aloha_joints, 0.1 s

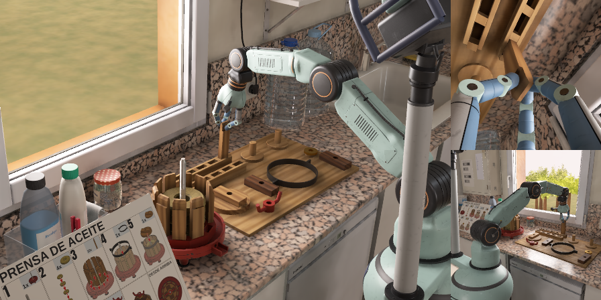R joints 9 49 48 4 61 -7, 722 -102 164, 29 0 -96, 96 -5 29, 4, tips 0 -18 146, 5 4 146, -4 3 147. Torso joints 306. Base. Camera -494 1439 1060, 55 -70 -45, -77 -63 4
[0.157, 0.850, 0.838, 0.068, 1.068, -0.126, 0.03, 0.000, -0.018, 0.146, 0.005, 0.004, 0.146, -0.004, 0.003, 0.147, 0.306, 0.000, 0.000, 0.000]

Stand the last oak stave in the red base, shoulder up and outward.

[0.147, 0.809, 0.853, 0.063, 1.084, -0.115, 0.26, 0.000, 0.012, 0.127, -0.028, -0.016, 0.112, 0.031, -0.017, 0.110, 0.306, 0.000, 0.000, 0.000]
